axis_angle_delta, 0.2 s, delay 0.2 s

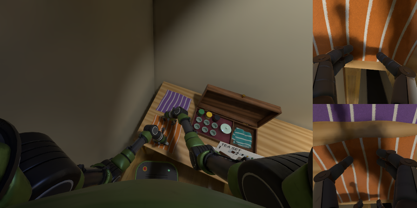R 500 -80 32, 0 0 -100, -34 -94 0, 49, tips 0 -34 145, 12 32 146, -12 33 146. L 321 -17 32, 0 0 -100, -33 -94 0, 49, tips 0 34 145, 12 -33 147, -12 -32 147. Base. Head 3 60. Camera 100 3 1030, 49 3 -87, 5 -100 0

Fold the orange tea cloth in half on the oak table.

right position: 0.0 0.0 -1.4; rotation: 0.43 -0.76 -0.49 0.1; gripper: 4.9; thumb: 0.0 0.0 0.0; index: 0.0 0.0 0.0; middle: 0.0 0.0 0.0
left position: -0.1 0.0 -1.5; rotation: -0.59 -0.62 0.52 0.1; gripper: 4.9; thumb: 0.0 0.0 0.0; index: 0.0 0.0 0.0; middle: 0.0 0.0 0.0
base: 0.0 0.0 0.0
head: 0.1 0.0
